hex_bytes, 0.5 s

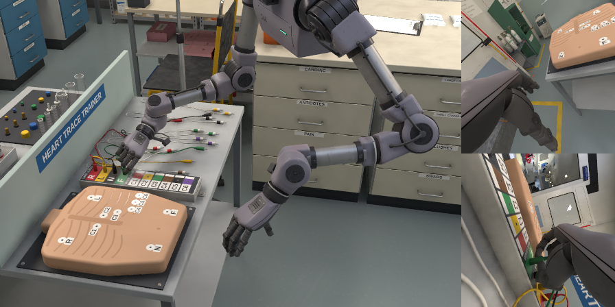R -362 995 1377, -62 71 -33, 8 -36 -93, 0, tips 9 38 107, 22 55 110, 5 45 63, -12 43 56, -28 40 51. L 39 903 960, 0 100 0, 92 0 39, 96, tips 15 12 123, 26 -105 124, 5 -106 125, -16 -106 122, -40 -102 103. Base. Camera 1044, 0 56 83, 100 1 0

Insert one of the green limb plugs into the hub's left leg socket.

8387EF80B7F280C815FFF800800800800800800800800800800800800800800800800800800800800800000800800800800800800800800800800800800800800800800800800
